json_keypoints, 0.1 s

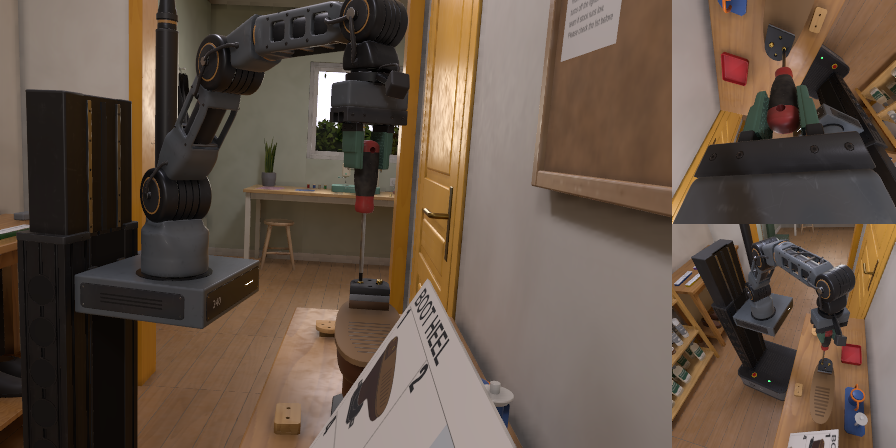R 508 -277 372, 1 0 -100, -77 -64 -1, 31. Base. Camera 637 -1035 390, -21 97 -14, 97 22 5
{"arm": {"points": [506.5, -276.9, 492.2, 527.1, -260.6, 372.4, 487.9, -293.2, 372.0]}, "base": [0.0, 0.0, 0.000]}

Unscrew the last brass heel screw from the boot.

{"arm": {"points": [506.4, -277.5, 490.1, 515.7, -259.6, 370.1, 499.0, -297.5, 370.2]}, "base": [0.1, 0.0, 0.000]}
